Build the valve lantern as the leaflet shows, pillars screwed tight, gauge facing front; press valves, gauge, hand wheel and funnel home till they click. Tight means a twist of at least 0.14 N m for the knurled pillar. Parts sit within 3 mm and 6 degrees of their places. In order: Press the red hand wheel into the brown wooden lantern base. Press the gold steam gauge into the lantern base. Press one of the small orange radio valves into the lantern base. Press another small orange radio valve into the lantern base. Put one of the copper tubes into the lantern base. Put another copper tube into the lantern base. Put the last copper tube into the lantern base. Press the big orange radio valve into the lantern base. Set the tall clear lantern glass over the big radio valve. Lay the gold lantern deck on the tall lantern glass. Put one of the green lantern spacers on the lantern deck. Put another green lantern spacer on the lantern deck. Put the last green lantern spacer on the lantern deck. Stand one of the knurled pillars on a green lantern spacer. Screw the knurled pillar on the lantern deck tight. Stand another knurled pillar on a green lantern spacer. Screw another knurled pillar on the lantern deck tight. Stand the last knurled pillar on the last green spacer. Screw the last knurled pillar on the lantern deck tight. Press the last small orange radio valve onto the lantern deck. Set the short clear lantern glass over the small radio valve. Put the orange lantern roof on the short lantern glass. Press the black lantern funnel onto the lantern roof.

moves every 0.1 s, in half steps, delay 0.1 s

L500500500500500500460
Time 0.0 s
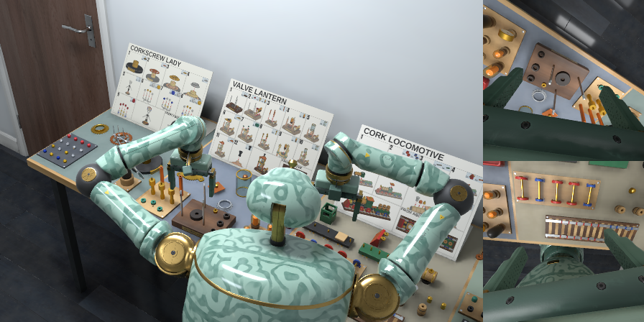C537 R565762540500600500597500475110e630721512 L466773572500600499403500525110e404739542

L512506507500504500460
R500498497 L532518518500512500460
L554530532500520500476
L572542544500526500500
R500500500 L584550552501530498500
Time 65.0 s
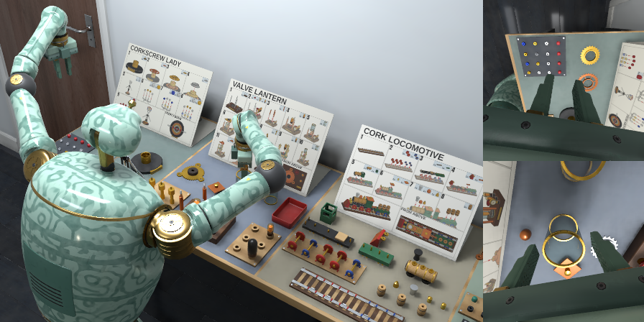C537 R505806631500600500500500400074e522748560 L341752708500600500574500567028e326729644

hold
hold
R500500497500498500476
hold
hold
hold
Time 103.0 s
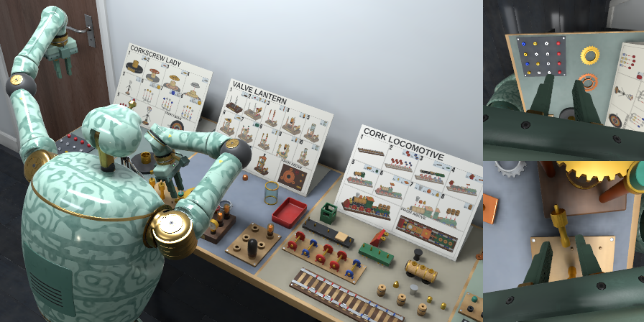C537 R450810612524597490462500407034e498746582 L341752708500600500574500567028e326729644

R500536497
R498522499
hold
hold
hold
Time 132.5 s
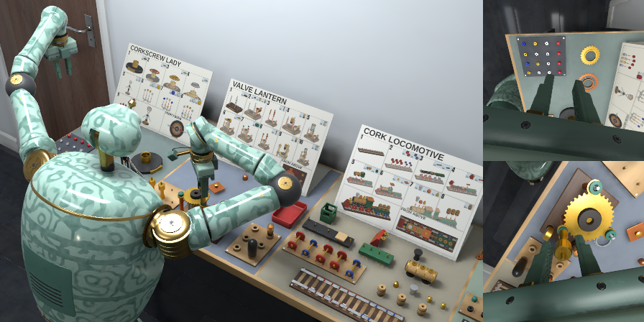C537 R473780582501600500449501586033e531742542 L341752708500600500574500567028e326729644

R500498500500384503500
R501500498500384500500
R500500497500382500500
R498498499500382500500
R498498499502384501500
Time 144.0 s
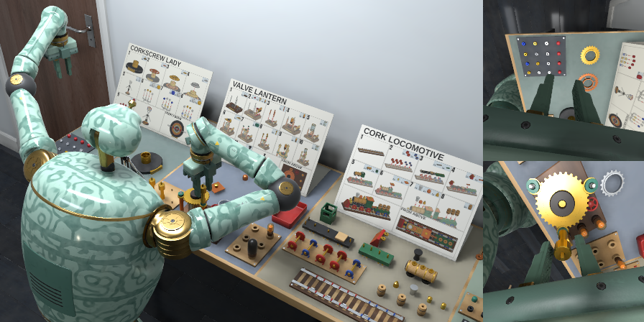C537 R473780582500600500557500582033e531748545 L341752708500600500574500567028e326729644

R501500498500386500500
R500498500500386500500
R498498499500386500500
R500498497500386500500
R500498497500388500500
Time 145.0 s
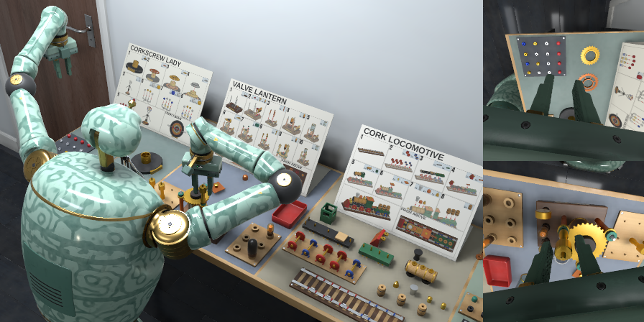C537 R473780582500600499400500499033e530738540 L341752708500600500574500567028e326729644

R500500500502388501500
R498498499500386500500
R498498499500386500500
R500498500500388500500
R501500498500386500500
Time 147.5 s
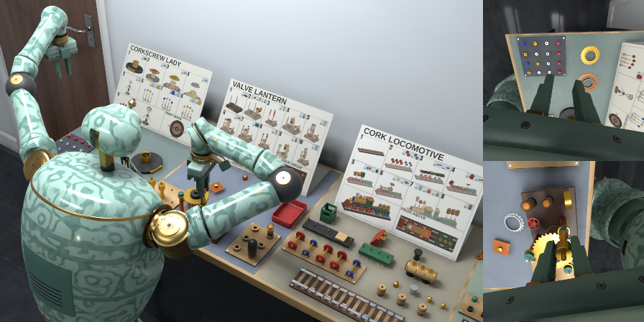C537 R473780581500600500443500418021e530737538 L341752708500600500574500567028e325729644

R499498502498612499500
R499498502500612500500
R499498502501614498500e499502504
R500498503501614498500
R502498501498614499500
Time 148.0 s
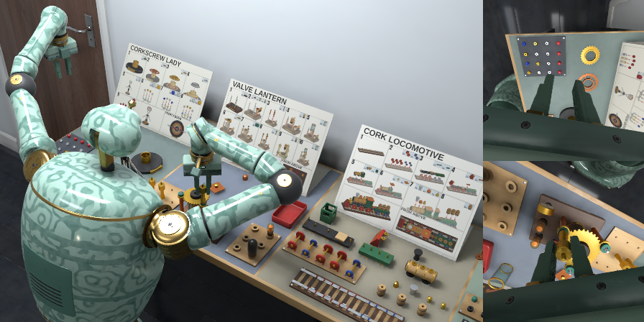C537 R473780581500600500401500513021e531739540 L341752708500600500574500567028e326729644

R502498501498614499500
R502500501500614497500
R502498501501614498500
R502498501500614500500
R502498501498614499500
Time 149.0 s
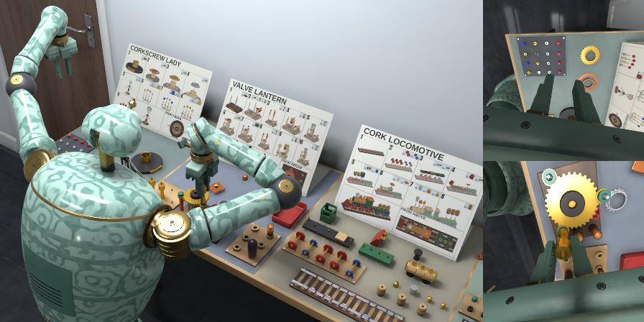C537 R473780581500600500561500579021e531748544 L341752708500600500574500567028e326729644

hold
hold
R500500500500502500515
hold
hold
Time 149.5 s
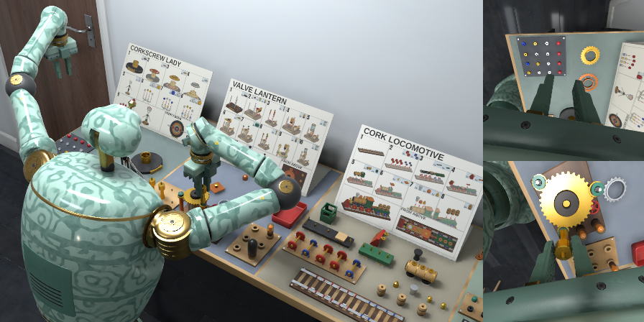C537 R473780582500600500565500576036e531748544 L341752708500600500574500567028e326729644

hold
R498482499
R500454500500498500500
R492438506500484500500
R476434519500458500500
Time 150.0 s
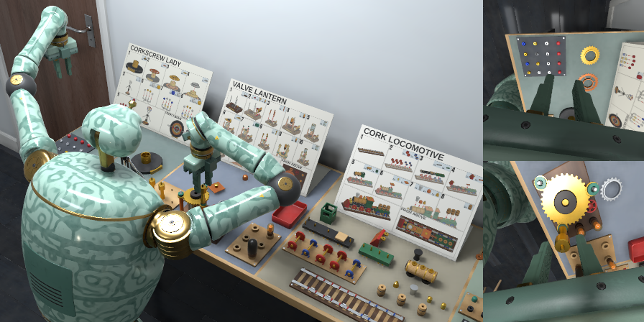C537 R472772582500600500561500579036e529742545 L341752708500600500574500567028e326729644

R466454532500434500500
R460490539500418500500
R456518541500412500500
R454532543500410500500
R454538543502410501500
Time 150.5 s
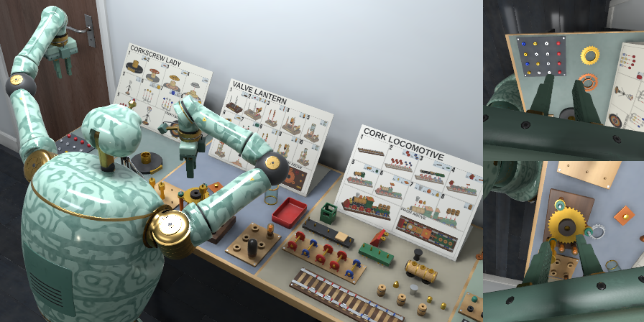C537 R462770593501600499490501599036e520735557 L341752708500600500574500567028e326729644

R453542541502408501500
R454544543502408501500
R454544543502410501500
R453544541502410501500
R452544543502408501500
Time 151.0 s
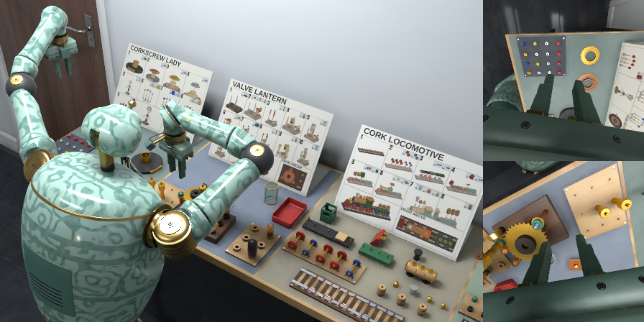C537 R449782605501600499417501556036e510737569 L341752708500600500574500567028e326729644

R453544544502408501500
R454542543502410501500e458518538
R458544538502418501500
R465550533502430501500
R477540522502452501500
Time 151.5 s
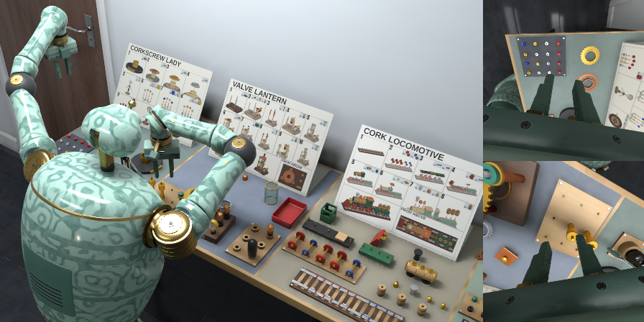C537 R437795617501600499402501479036e499741580 L341752708500600500574500567028e326729644

R491518508502480501500
R497504500502496501500
hold
hold
R498522499
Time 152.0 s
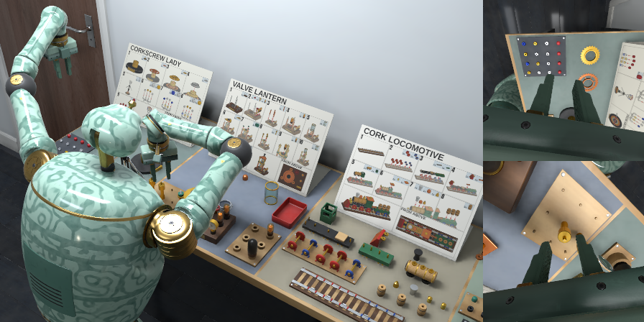C537 R436797618500600500405500470036e498742581 L341752708500600500574500567028e326729644

R497546497
R497552497
R498548499
R498530499
hold
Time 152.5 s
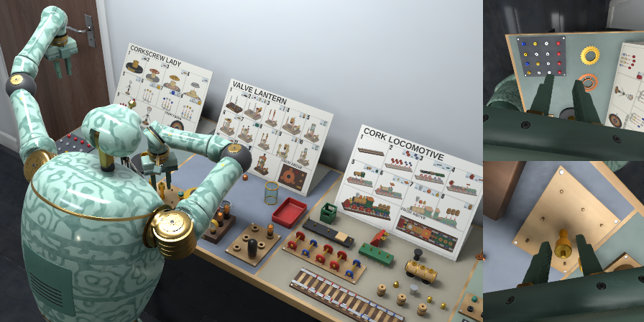C537 R435809618500600500405500470036e498749582 L341752708500600500574500567028e326729644

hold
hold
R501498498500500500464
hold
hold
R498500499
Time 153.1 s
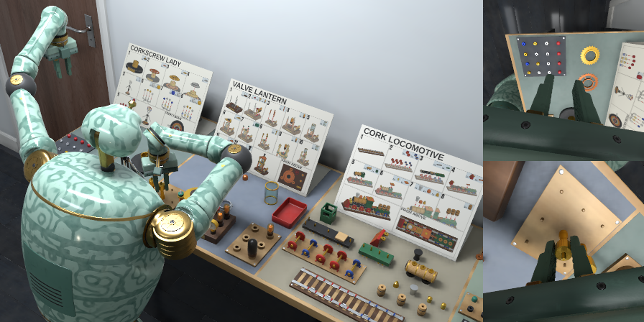C537 R435809618500600500405500470021e498749582 L341752708500600500574500567028e326729644

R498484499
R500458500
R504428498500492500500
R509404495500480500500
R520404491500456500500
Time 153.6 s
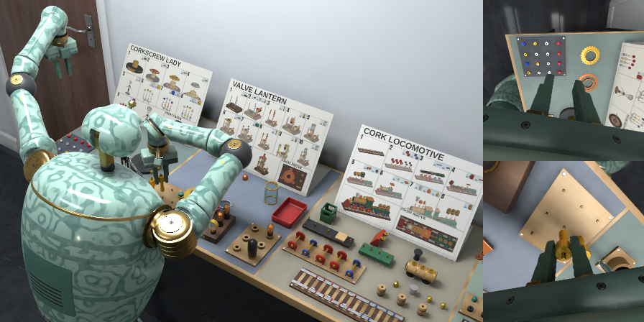C537 R436794618500600500407500463021e498740580 L341752708500600500574500567028e326729644

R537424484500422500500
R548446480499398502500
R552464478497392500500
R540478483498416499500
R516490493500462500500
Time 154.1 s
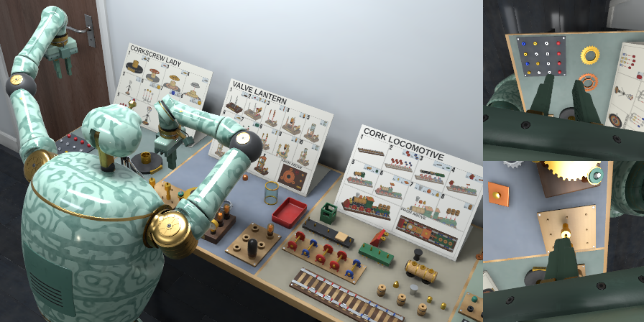C537 R448781613500600500465500406000e506728569 L341752708500600500574500567028e326729644

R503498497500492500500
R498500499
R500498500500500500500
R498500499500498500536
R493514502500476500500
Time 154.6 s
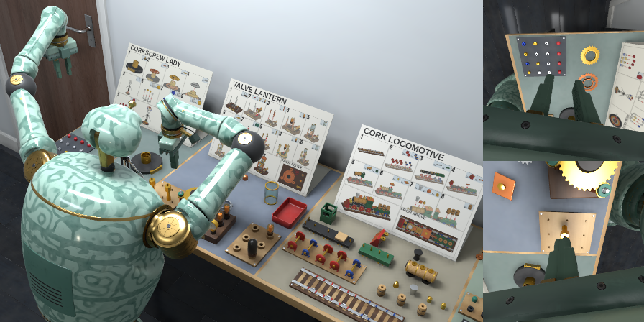C537 R448780613500600500470500405009e506728569 L341752708500600500574500567028e326729644

R485534506500448500500
R478548508500426500500
R473554511500414500500
R475554511500416500500
R480546509500426500500
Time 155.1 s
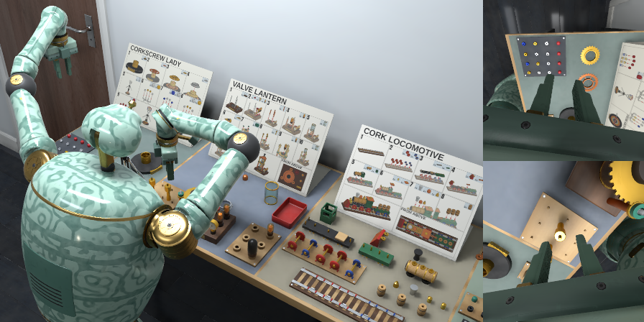C537 R442793616500600499536499407036e502733575 L341752708500600500574500567028e326729644

R488528505502454501500
R494508501503484500500
hold
R500498497500500500500
R500498500
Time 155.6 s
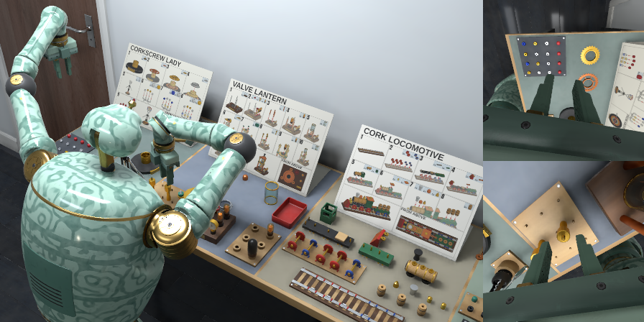C537 R441797616500600500555500417036e501735576 L341752708500600500574500567028e326729644

hold
R501500498
R501518498
R501540498
R500550500
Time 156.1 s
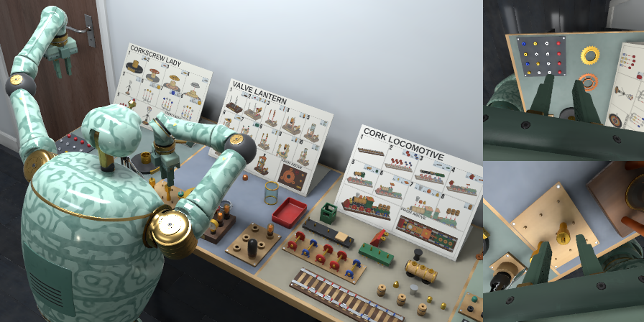C537 R441802616500600500555500416036e501737577 L341752708500600500574500567028e326729644

R500550500
R498534499
hold
hold
hold
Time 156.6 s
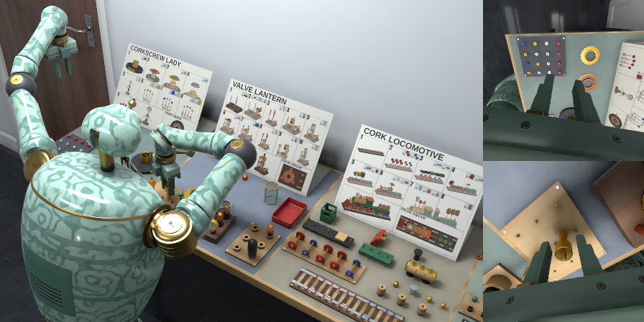C537 R441809617500600500555500416036e501742578 L341752708500600500574500567028e326729644

R501498498500500500464
hold
R498500499
R498500499
R498488499
R500462500
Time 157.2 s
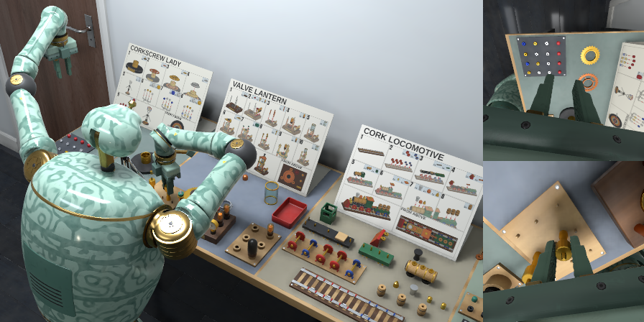C537 R441809616500600500555500416021e501741578 L341752708500600500574500567028e326729644

R508434496500494500500
R530412486500476500500
R553404476500456500500
R575410466500436500500
R591420459498422499500
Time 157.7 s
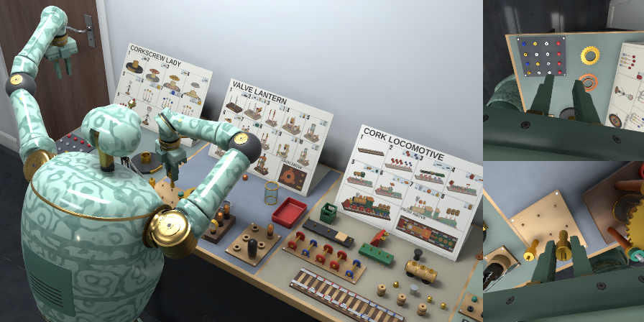C537 R449788613500600501574501432021e509727566 L341752708500600500574500567028e326729644

R595428457498418499500
R587444460498426499500
R570474469498442499500
R546498479498460499500
R522504489
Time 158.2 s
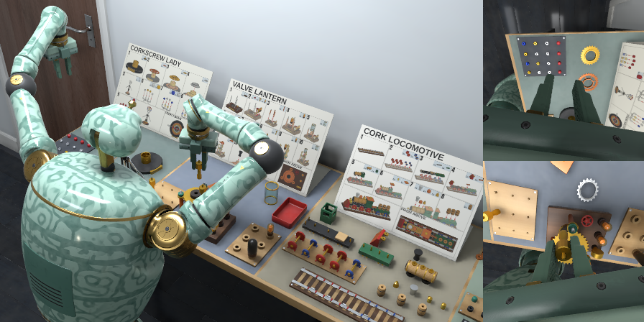C537 R471775603499600501600501491021e520722547 L341752708500600500574500567028e326729644

R505502497498496499500
hold
hold
R499506502
R497512500
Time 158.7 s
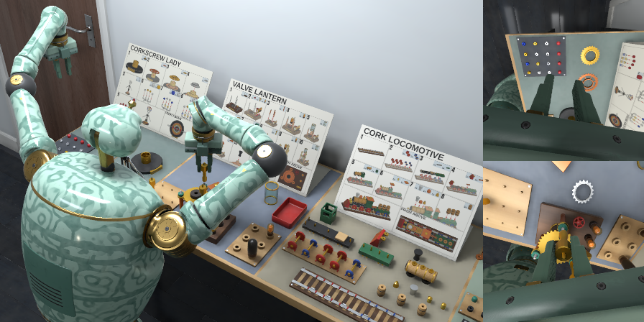C537 R473775602500600500600500496021e520722548 L341752708500600500574500567028e326729644

R497514500
R500512500
R500512497
R500510497500508500500
R501506498500550500500
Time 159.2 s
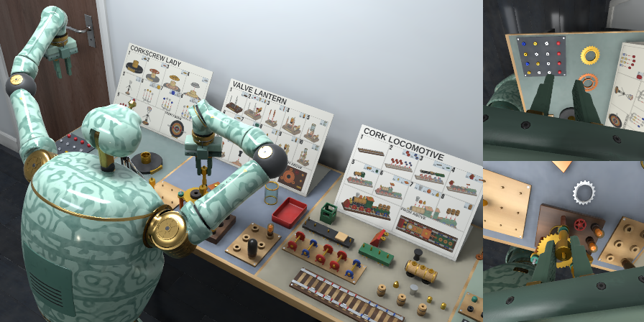C537 R473779603500600500600500495021e521724548 L341752708500600500574500567028e326729644

R501504498500594500500
R501504498500614500500
R500504497500616500500
R501504496500618500500
R501504496500618500500
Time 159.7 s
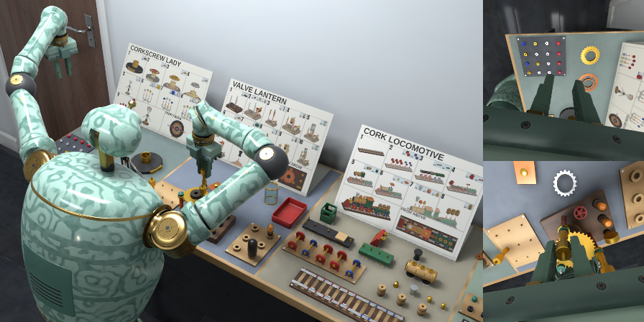C537 R473779602500600500557500418021e521726549 L341752708500600500574500567028e326729644

R500504497500618500500
R498504496500618500500
R498504496500618500500
R498504496500618500500
R498504496498618499500
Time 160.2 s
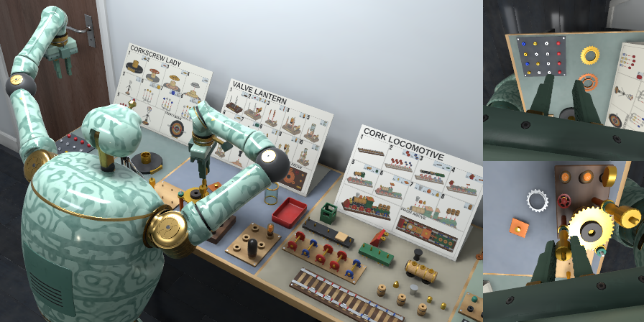C537 R473779602500600500450500413021e522728549 L341752708500600500574500567028e326729644

R497504497498618499500
R497504497500618500500
R497504497500618500500
R497504497498618499500
R496504499500616500500
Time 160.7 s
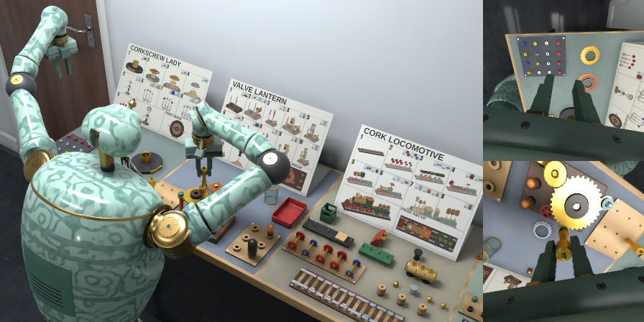C537 R473779602500600500400500507021e523731551 L341752708500600500574500567028e326729644

R496504499500618500500
R497504500500618500500
R497504500500618500500
R497504500500618500500
R497504500500616500500
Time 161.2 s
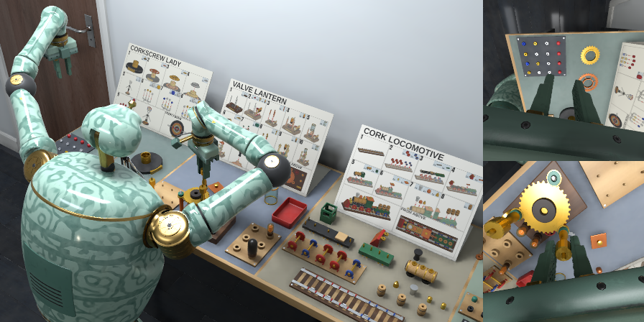C537 R472779602500600500463500593021e524735552 L341752708500600500574500567028e326729644

R499504502500618500500
R499504502500618500500
R499504502500618500500
R500504500500618500500
R500504500500610500500
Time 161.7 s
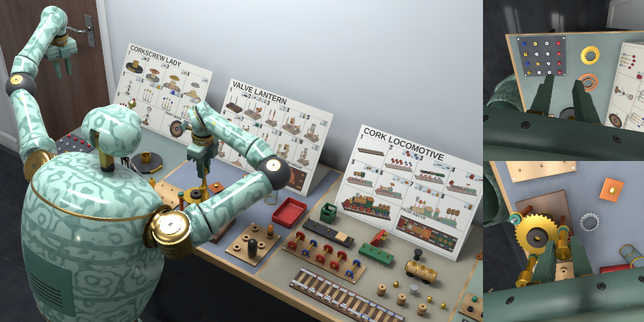C537 R472779602500600500568500574021e524740554 L341752708500600500574500567028e326729644

R500504500500568500500
R500504500500524500500
hold
hold
R500506500500492500512
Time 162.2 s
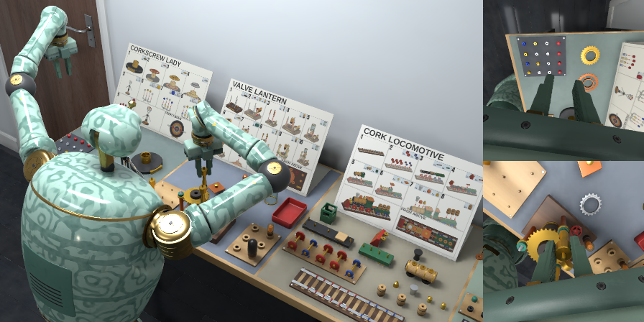C537 R473779603500600500592500540021e524742555 L341752708500600500574500567028e326729644

R500506500500478500500
R498502499500440500500
R498496499500402500500
R500496497500388500500
R501498498500386500500
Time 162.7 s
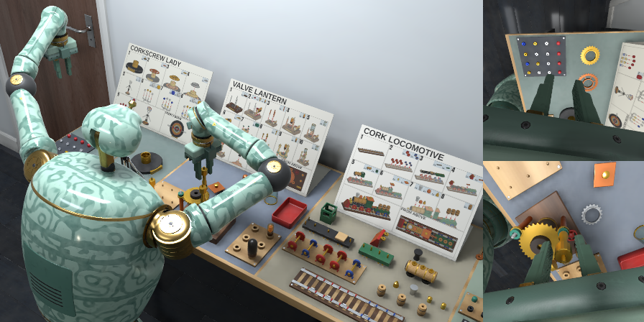C537 R472780603500600500556500583033e524739554 L341752708500600500574500567028e326729644

R500498500500384500500
R498498499500384500500
R500498497500384500500
R501498498500384500500
R500500500499384502500
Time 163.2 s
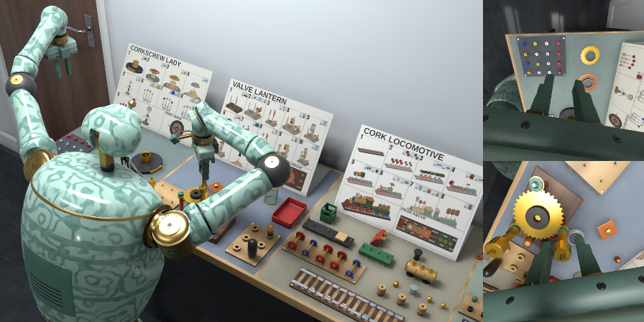C537 R473780602500600500451500587033e523734552 L341752708500600500574500567028e326729644

R498498499500384500500
R498498499502384501500
R500498497500384500500
R501498498500384500500
R500498500500384500500
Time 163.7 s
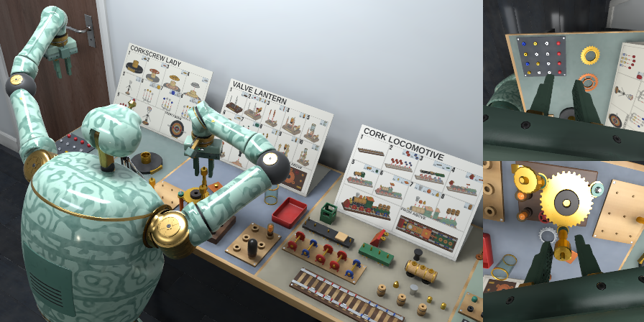C537 R473780602500600500400500494033e522730550 L341752708500600500574500567028e326729644

R498498499499384502500
R500498497499384502500
R500498497500384500500
R498500499500384500500
R500498500500384500500
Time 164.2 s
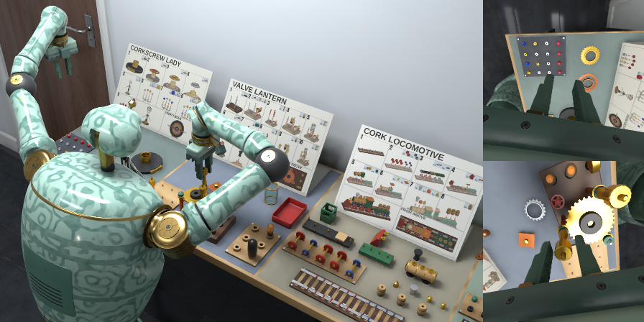C537 R472780602500600500462500408033e522727550 L341752708500600500574500567028e326729644

R500498500500384500500
R500498497499386502500
R500498497499386502500
R500498500500384500500
R500500500500392500500
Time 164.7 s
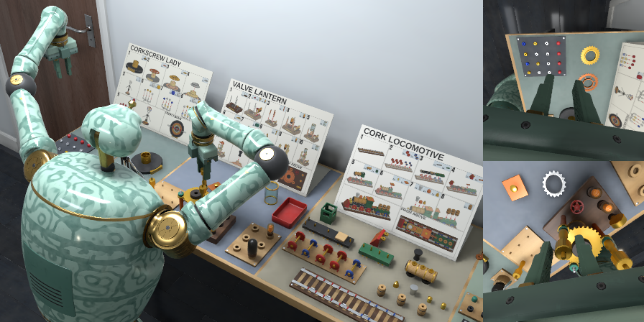C537 R473779602500600500566500425033e521725549 L341752708500600500574500567028e326729644

R500500497500434500500
R500498497500478500500
R498498499500496500500
hold
R500500500500502500483
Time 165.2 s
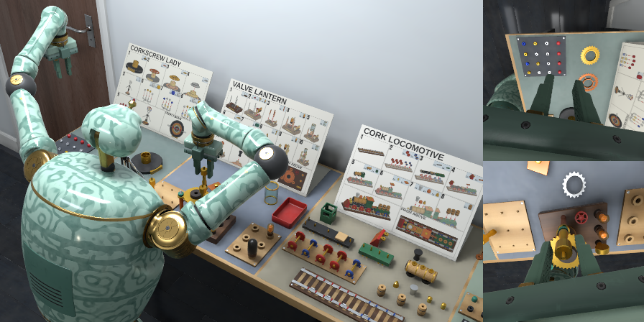C537 R472779602500600500591500458033e521725549 L341752708500600500574500567028e326729644

R501500498500508500500
R501498498500522500500
R498498499500560500500
R498498499500598500500
R498500499500614500500
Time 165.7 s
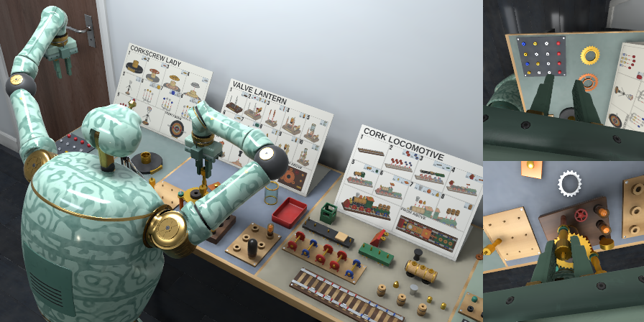C537 R473779602500600500572500430021e521726549 L341752708500600500574500567028e326729644

R498500499500616500490
R498498499500616500500
R498498499500618500500
R498498499500616500500
R498498499501616498500
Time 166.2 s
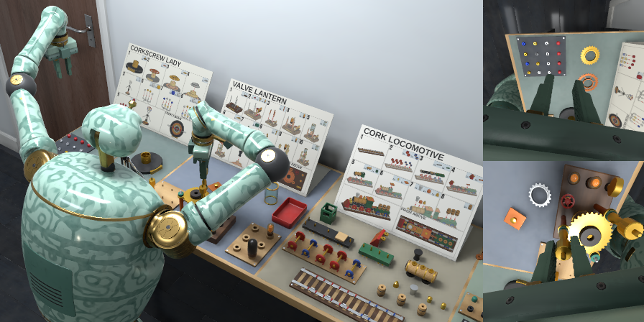C537 R473780602500600500468500405021e522728550 L341752708500600500574500567028e326729644

R498500499500616500500
R498500499500618500500
R498498499500618500500
R498498499500616500500
R498498499498616499500
